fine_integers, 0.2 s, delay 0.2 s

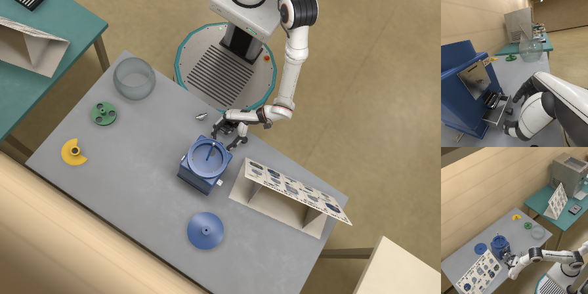R 598 254 775, 71 -1 -71, -1 -100 0, 34, tips 22 27 177, 22 103 178, 9 62 105, -14 57 93, -30 56 84. Base. Camera 1108 319 2263, -31 -4 -95, -53 84 14
59762,25364,77531,29011,-130,11997,3359,2153,2737,17653,2195,10300,17792,891,6153,10526,-1388,5691,9325,-2982,5574,8442,0,0,0

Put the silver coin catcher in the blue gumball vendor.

62969,25368,77607,29037,-112,11979,3438,2080,2751,17642,2117,10505,17783,913,6157,10569,-1392,5694,9325,-2929,5575,8472,-19,-17,4
